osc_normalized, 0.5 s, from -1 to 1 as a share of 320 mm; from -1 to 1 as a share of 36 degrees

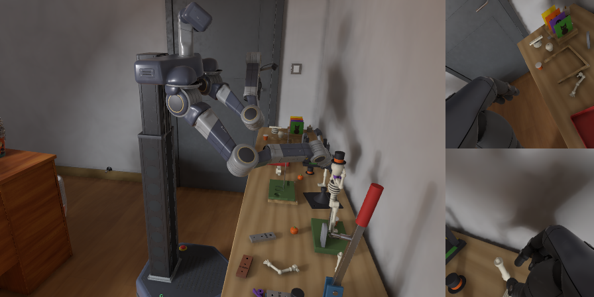R 652 27 111, -14 70 -70, 98 18 -1, 10, tips 16 28 123, 16 62 124, 6 43 74, -10 41 65, -21 39 59. L 311 345 330, 6 -5 -100, 5 -100 6, 96, tips 15 12 123, 21 -106 124, 4 -106 125, -13 -107 122, -28 -104 102. Base. Camera 406 -1255 648, -16 92 -35, 98 17 1

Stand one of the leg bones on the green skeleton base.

[0.037, -0.010, -0.052, 0.098, 0.011, 0.027, 0.65, -0.006, -0.041, 0.010, -0.008, 0.044, 0.010, 0.000, 0.000, 0.005, 0.000, 0.001, 0.005, 0.001, 0.001, 0.005, 0.001, -0.001, -0.001, 0.000, 0.000, 0.000, -1.00, 0.000, 0.000, 0.000, 0.000, 0.000, 0.000, 0.000, 0.000, 0.000, 0.000, 0.000, 0.000, 0.000, 0.000, 0.000, 0.000, 0.000, 0.000]
